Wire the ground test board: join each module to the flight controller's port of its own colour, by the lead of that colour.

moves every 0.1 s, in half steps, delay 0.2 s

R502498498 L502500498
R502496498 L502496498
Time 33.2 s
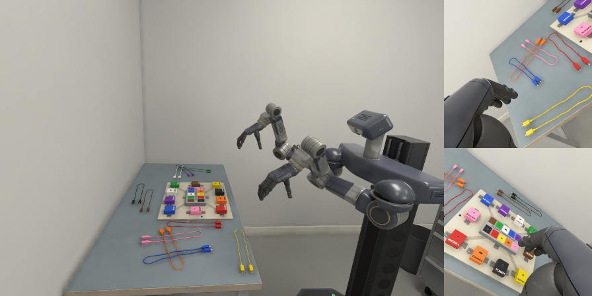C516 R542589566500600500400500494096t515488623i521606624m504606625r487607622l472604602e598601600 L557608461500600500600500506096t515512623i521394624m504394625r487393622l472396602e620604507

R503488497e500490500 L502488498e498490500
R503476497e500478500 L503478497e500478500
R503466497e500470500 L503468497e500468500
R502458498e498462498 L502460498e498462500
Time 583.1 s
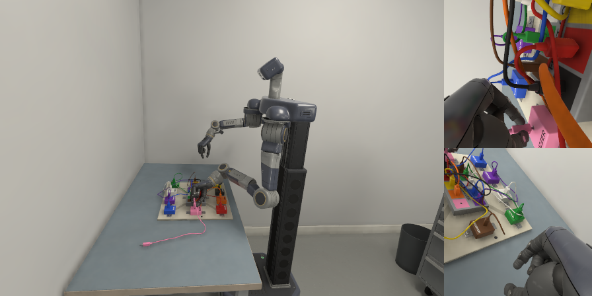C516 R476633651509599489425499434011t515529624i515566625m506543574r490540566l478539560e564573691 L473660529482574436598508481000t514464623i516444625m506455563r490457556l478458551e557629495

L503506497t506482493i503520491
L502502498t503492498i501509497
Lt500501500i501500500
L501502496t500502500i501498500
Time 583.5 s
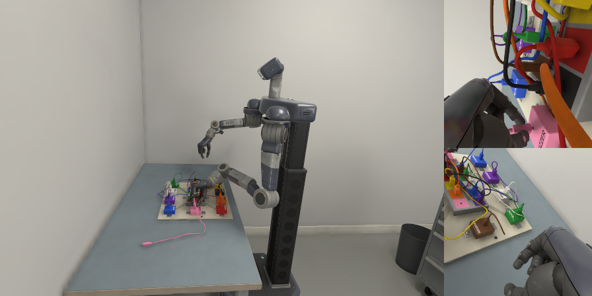C516 R476633651509599489425499434011t515529624i515566625m506543574r490540566l478539560e564573691 L473660529482574436598508482000t514464623i516443625m506455563r490457556l478458551e557629495

L501498494507500497500t500503500i500497500
L501494494515500495500
L500490492526502493500
L500488492533502491500t501500500i499498500m500500502r500501502l500501501
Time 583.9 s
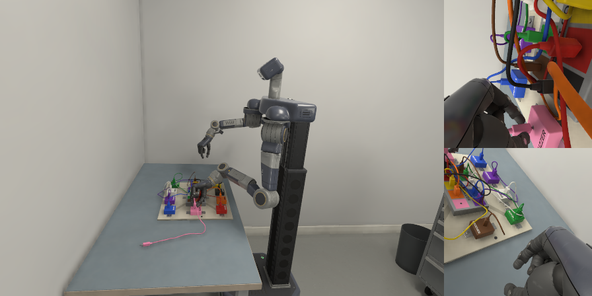C516 R476633651509599489425500434011t515529624i515566625m506543574r490540566l478539560e564573691 L473660528483577438598507482005t514467624i517440626m506455563r490457556l478458551e557629495

L500488492529502490500m500502507r500502506l501502505
L499490494520502492500t500501501m500501504r500501505l500501504
L501494496511500496500t500501501m500501506r500501503l500501503
Lm500499504r500500502l500500502
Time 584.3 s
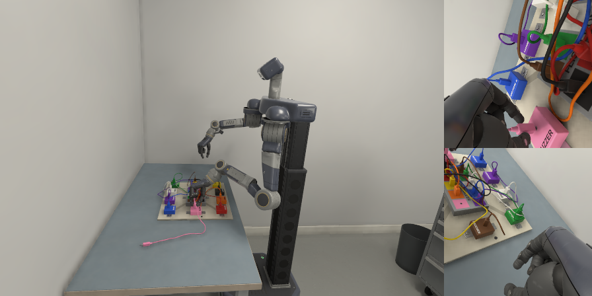C516 R476633650509599489425500434011t515529624i515566625m506543574r490540566l478539560e564573691 L472658527488589456598504482006t515468624i516438626m506456567r490459560l478460554e558628490

Lr500500502
L502500498m500500502r500500502l501500502
Lm500500502r500500502
L503500497r500500502l500500502
L501500496m500500502r500500502l500500502
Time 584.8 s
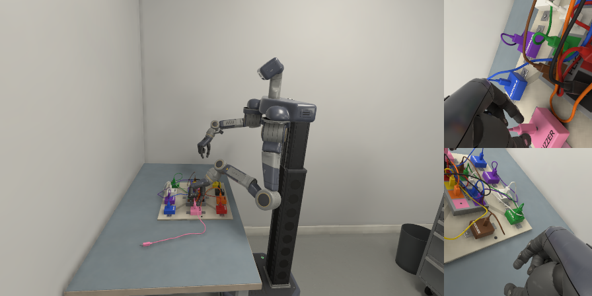C516 R476633651509599489425500434011t515529624i515566625m506543574r490540566l478539560e564573691 L472658528489591459598503482007t514469625i516438626m507456572r490459563l478460557e558628489

L501500496
Lr500501501
Lr500501501
hold
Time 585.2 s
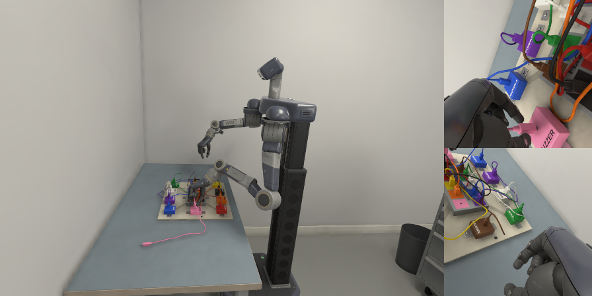C516 R476633651509599489425500434011t515529624i515566625m506543574r490540566l478539560e564573691 L472658527489590459598503482007t514469625i516438626m507456574r490459565l478461559e558627489

Lt500495500i500505500
hold
Lt500494500i500506500
Lt500499500
Lt502485495i503515495m500501499r500500499l501500499
Lt503472488i505528487m500500497r500500497l501500497
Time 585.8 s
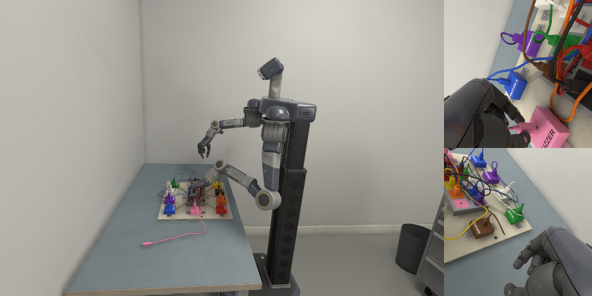C516 R476633651509599489425500434011t515529624i515566625m506543574r490540566l478539560e564573691 L472658527489590459598503482002t514466625i516441626m507456574r490460566l478461559e558627489

Lt505463482i507535480
Lm500500497r500500497
Lm500500497r500500497l501500498
Lm500500497l501499498
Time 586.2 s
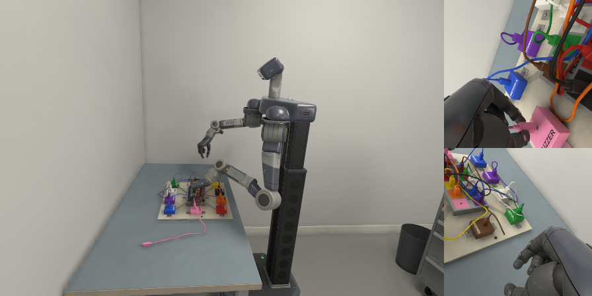C516 R476633651509599489425500434011t515529624i515566625m506543574r490540566l478539560e564573691 L472658527489590459598503482000t515464624i517443626m507456572r490460564l479460557e558627489

Lm500500497r500500497l500499498
hold
L504504499502500502500m500500497r500499497l500500498
L506508501501500504500
L506514501501500506500m500500497r500499498l500499498
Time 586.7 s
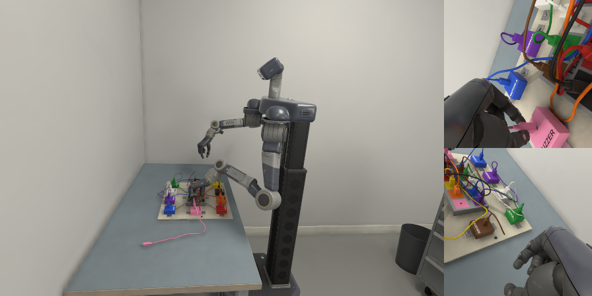C516 R476633651509599489425500434011t515529624i515566625m506543574r490540566l478539560e564573691 L472658527489590459598503482000t514464624i516444626m507456568r490460560l479460554e558627489

L508520500502500509500
L509524498503500507500m500499498r500499498l500499499
L509526496503500505500
L509524496502500502500
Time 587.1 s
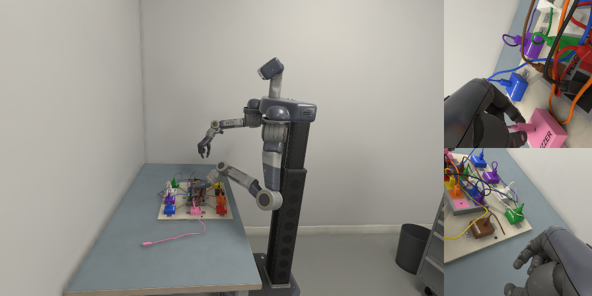C516 R476633651509599489425499434011t515529624i515566625m506543574r490540566l478539560e564573691 L473659528483590459598510482000t510463624i516443626m507456565r490459558l478459552e558626485

Li507535480m500500499r499498499l500500499
hold
hold
L500504498497500487500t510470486i506532483e503516531
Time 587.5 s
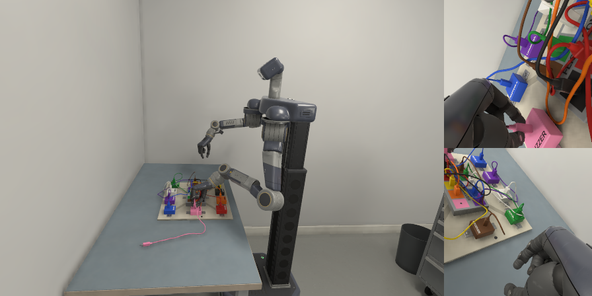C516 R476633651509599489425499434011t515529624i515566625m506543574r490540566l478539560e564573691 L473660528480590461597514482000t508461623i516443626m507455563r490457556l478458551e559624482

L496496499497500479500t510473488i505530485
L498494498498500483500t510474489i505528487
Lt508474490i504526488
L502496498t508475490
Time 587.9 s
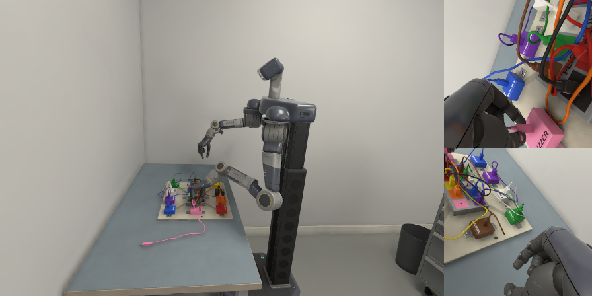C516 R476633650509599489425500434011t515529624i515566625m506543574r490540566l478539560e564573691 L473660528488591459598505482000t509463624i517444626m507455563r490457556l478458551e559627488

Lt508475490i504525488
Lt507476490i503524489
hold
Lt507476491
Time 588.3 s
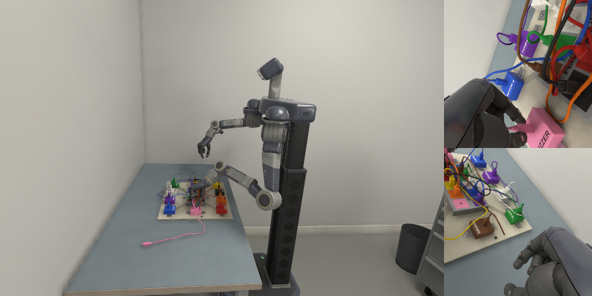C516 R476633651509599489425500434011t515529624i515566625m506543574r490540566l478539560e564573691 L472660528489591459598503482000t510464624i517444626m507455563r490457556l478458551e559628490

Lt504482494i501518493
Lt501494498i500506498
Lt500501500i500499500
Lt500502500i501498500
Lt500503500i500497500
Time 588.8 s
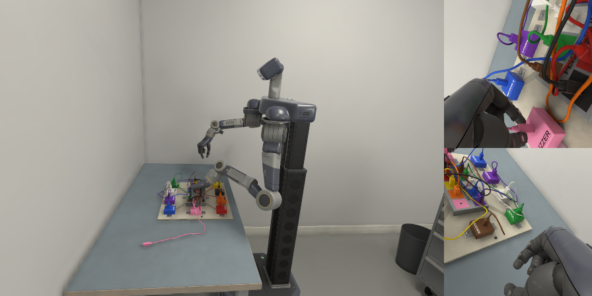C516 R476633651509599489425500434011t515529624i515566625m506543574r490540566l478539560e564573691 L472660528489590459598503482000t511464624i517443626m507455563r490457556l478458551e559628490

Lt500504500i500496500
Lt502506500i498493499m500501505r500502504l501501504
Lt503504500i498495499m500501506l500501503
Lt504502500m500500506r500502507l501502506
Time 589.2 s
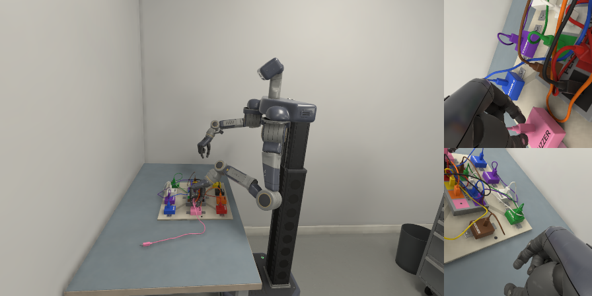C516 R476633651509599489425499434011t515529624i515566625m506543574r490540566l478539560e564573691 L473659528489590459598503482005t510468624i518440626m507455563r490457556l478458551e559628490

Lm500499504r500500504l500501503
L504498499m499499503r500500504
L505486503l500500502
L506472510i499501500m500500502r500500502
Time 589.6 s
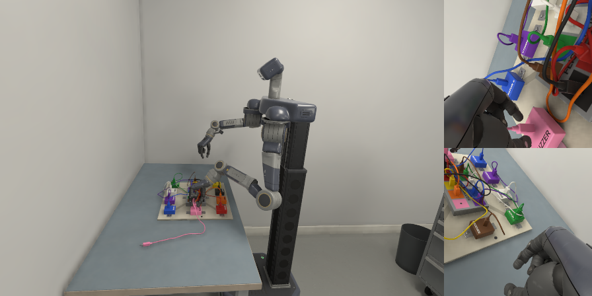C516 R476633651509599489425500434011t515529624i515566625m506543574r490540566l478539560e564573691 L473659528489590459598503482011t514471624i516435625m507456569r490459562l478461556e559628490

L511458515m500500502r500500502
L515448516l501500501
L509442506502496500500r500501501l501500501
L501440494502492500500m500501501e484506533
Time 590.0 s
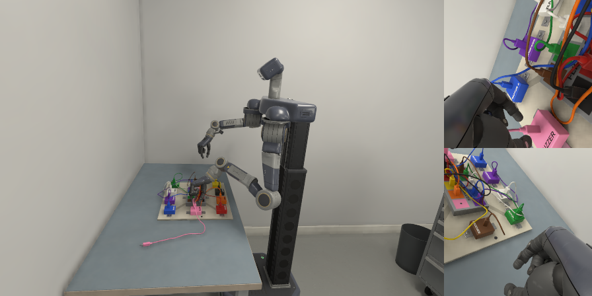C516 R476633651509599489425500434011t515529624i515566625m506543574r490540566l478539560e564573691 L474654530489591459598503482011t515471624i515435625m506455572r490459565l478461558e559629493

L494438480506484499500e443494491
L482424463513470499500m500501501l500500501e401478466
L472418453518458500500m500500501e389468465
L469430448522448501500
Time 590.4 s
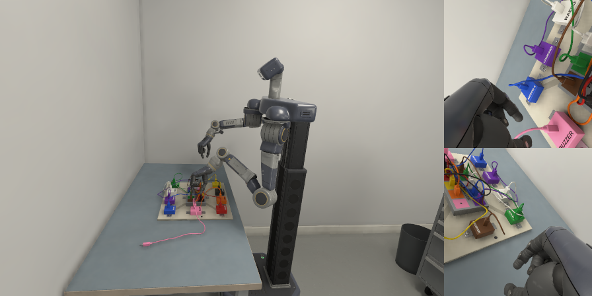C516 R476633651509599489425499434011t515529624i515566625m506543574r490540566l478539560e564573691 L475642530491591460599503486011t515471624i515435625m506456573r490460566l479461559e554630499

L468448442524444503500
L469460438523444507500
L471470436523442509500
L471480436522442511500
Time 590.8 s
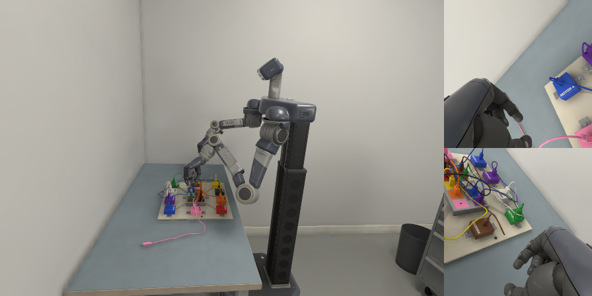C516 R476633650509599489425500434011t515529624i515566625m506543574r490540566l478539560e564573691 L467626519504597476597503526011t515471624i515435625m506456574r490460566l478461560e534624494

L471488438520444513500
L471496438517444516500
L473500439516442518500e495494495
L475506439514442520500e497496495
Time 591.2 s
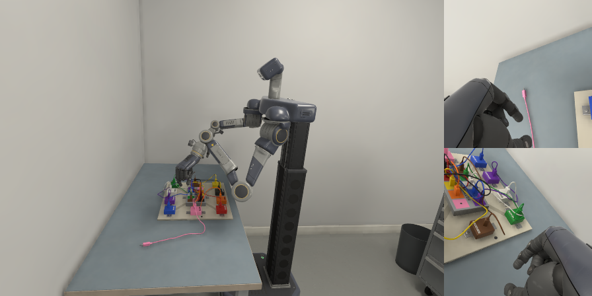C516 R476633651509599489425499434011t515529624i515566625m506543574r490540566l478539560e564573691 L461621508503600493579502561011t515471624i515435625m506456574r490460566l478461560e529621493

L475512439511444523500
L474518443509444523500
L474524443507444524500
L475534445505444526500
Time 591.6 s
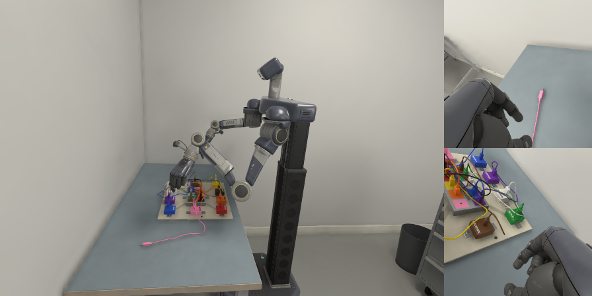C516 R476633651509599489425499434011t515529624i515566625m506543574r490540566l478539560e564573691 L453623493488599504540501592011t515471624i515435625m506456574r490460566l478461560e528620493

L475546447503444525500
L475562447499442524500
L476578450497446524500
L479594458495456521500
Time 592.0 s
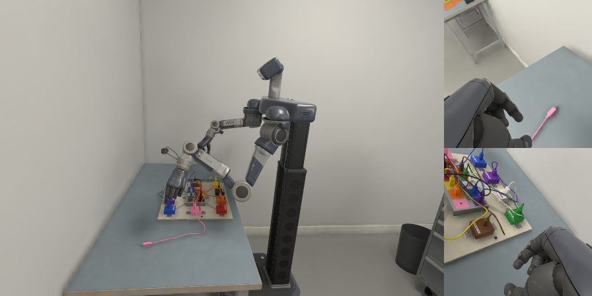C516 R476633651509599489425499434011t515529624i515566625m506543574r490540566l478539560e564573691 L446630481469595499497500600011t515471624i515435625m506456574r490460566l478461560e528621496

L485600468497466516500e499502506
L492588482498480510500e500500502
L498566491499490504500
L502534498
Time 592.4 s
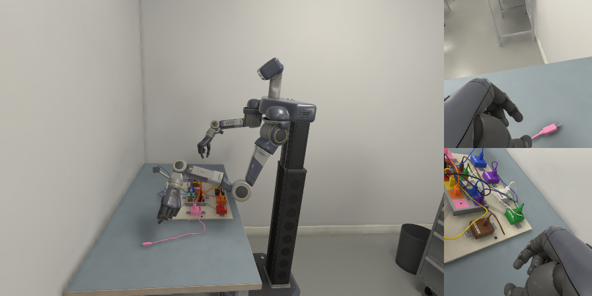C516 R476633651509599489425500434011t515529624i515566625m506543574r490540566l478539560e564573691 L441647472459590485466500594011t515471624i515435625m506456574r490460566l478461560e528622498

hold
hold
L502498498
L499500496
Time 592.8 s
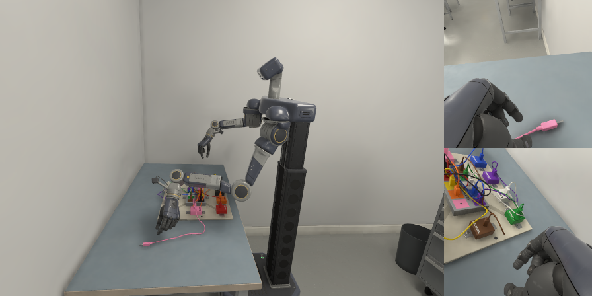C516 R476633651509599489425500434011t515529624i515566625m506543574r490540566l478539560e564573691 L440659470457588481459500591011t515471624i515435625m506456574r490460566l478461560e529622499

L488506489500502500500
L478514481
L472522477500504502500
L472528477500506500500
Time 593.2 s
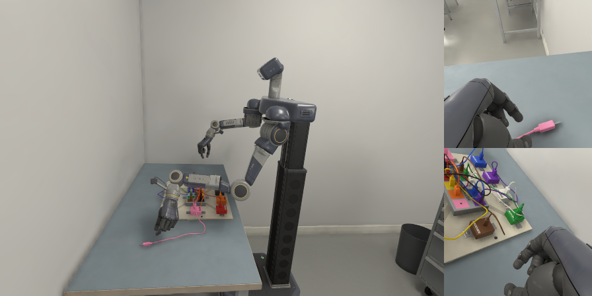C516 R476633651509599489425499434011t515529624i515566625m506543574r490540566l478539560e564573691 L438660469457589481460500592011t515471624i515435625m506456574r490460566l478461560e528622499

L478534481500504500500
L487534487500504502500
L493528492
L499520496500502500500
